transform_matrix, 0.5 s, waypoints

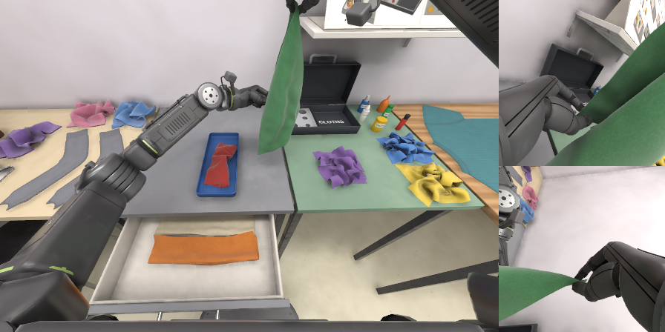R 596 -93 1212, 74 1 -67, 30 89 35, 0, tips 12 34 103, 15 45 104, 5 38 52, -9 36 47, -18 35 43. L 634 -76 990, -22 -93 -31, -97 23 0, 0, tips 13 -34 103, 14 -47 104, 5 -38 53, -8 -35 48, -18 -34 43. Base. Head 0 49. Camera 133 -1 1269, 66 0 -75, 0 -100 0
right matrix: -0.596 0.300 0.745 0.596 0.462 0.887 0.012 -0.093 -0.657 0.351 -0.667 1.212; gripper: 0.000; thumb: 0.012 0.034 0.103; index: 0.015 0.045 0.104; middle: 0.005 0.038 0.052; ring: -0.009 0.036 0.047; little: -0.018 0.035 0.043
left matrix: -0.072 -0.973 -0.219 0.634 -0.300 0.230 -0.926 -0.076 0.951 -0.001 -0.308 0.990; gripper: 0.000; thumb: 0.013 -0.034 0.103; index: 0.014 -0.047 0.104; middle: 0.005 -0.038 0.053; ring: -0.008 -0.035 0.048; little: -0.018 -0.034 0.043
base: 0.000 0.000 0.000
head: 0.001 0.852

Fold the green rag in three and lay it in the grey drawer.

right matrix: -0.622 0.248 0.742 0.592 0.386 0.922 0.017 -0.110 -0.681 0.297 -0.670 1.224; thumb: 0.014 0.046 0.099; index: 0.016 0.034 0.099; little: -0.018 0.034 0.043
left matrix: -0.245 -0.958 -0.147 0.626 -0.477 0.251 -0.842 -0.045 0.844 -0.136 -0.519 1.015; thumb: 0.014 -0.046 0.099; index: 0.016 -0.035 0.100; ring: -0.009 -0.036 0.047; little: -0.018 -0.035 0.043
